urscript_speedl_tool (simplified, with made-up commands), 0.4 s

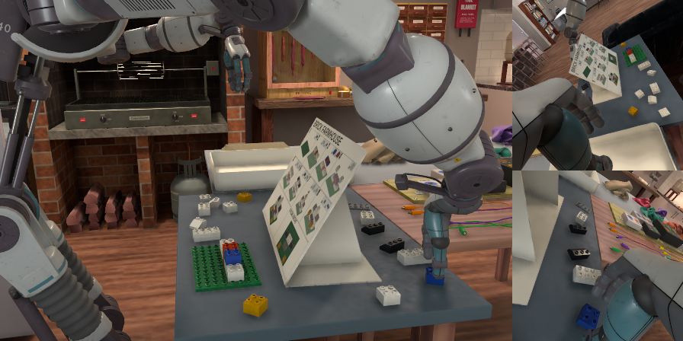R 343 397 800, 1 100 -1, 28 0 96, 55, tips 21 20 153, 34 95 155, 9 96 154. L -65 117 1541, 0 100 0, -43 0 90, 46, tips 21 -25 153, 33 -91 155, 9 -91 154. Base. Camera 1224, 0 26 97, 100 2 0

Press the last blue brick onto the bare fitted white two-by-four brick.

right: speedl(in_tool([-0.001, 0.003, 0.043, -0.02, 0.01, 0.00]), a=5)
right: rq_move(202)
right: set_thumb([0.000, 0.032, 0.000])
right: set_index([0.000, -0.034, 0.000])
right: set_middle([0.000, -0.036, 0.000])
left: speedl(in_tool([0.000, 0.000, 0.000, 0.00, 0.00, 0.00]), a=5)
left: rq_move(156)
left: set_thumb([0.000, 0.000, 0.000])
left: set_index([0.000, 0.000, 0.000])
left: set_middle([0.000, 0.000, 0.000])
set_base([0.000, 0.000, 0.000])
